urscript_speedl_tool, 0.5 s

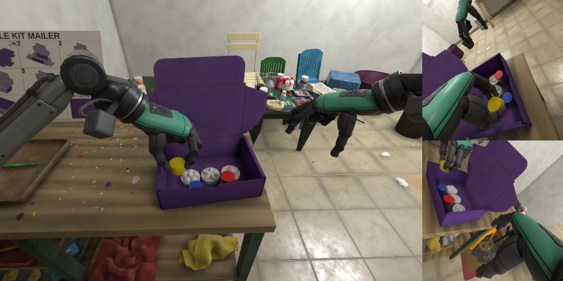R 229 277 341, -12 99 8, -75 -14 65, 88, tips 15 -5 124, 24 98 126, 6 98 125, -10 40 66, -22 39 60. L -68 294 283, 0 100 -1, -95 0 -32, 27, tips 15 -25 125, 24 -66 126, 6 -68 126, -10 -43 56, -22 -42 51. Base. Head -2 26. Camera 1204, 0 64 77, 100 -1 0

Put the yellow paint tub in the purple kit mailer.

speedl(in_tool([0.000, 0.000, 0.000, 0.00, 0.00, 0.00]), a=5) # right
rq_move(21) # right
set_thumb([0.000, 0.000, 0.000]) # right
set_index([0.000, 0.000, 0.000]) # right
set_middle([0.000, 0.000, 0.000]) # right
set_ring([0.000, 0.000, 0.000]) # right
set_little([0.000, 0.000, 0.000]) # right
speedl(in_tool([0.013, -0.050, 0.102, 0.00, 0.00, 0.20]), a=5) # left
rq_move(223) # left
set_thumb([0.000, 0.000, 0.000]) # left
set_index([0.000, 0.000, 0.000]) # left
set_middle([0.000, 0.000, 0.000]) # left
set_ring([0.000, 0.000, 0.000]) # left
set_little([0.000, 0.000, 0.000]) # left
set_base([0.000, 0.000, 0.000])
set_head([0.00, 0.00])
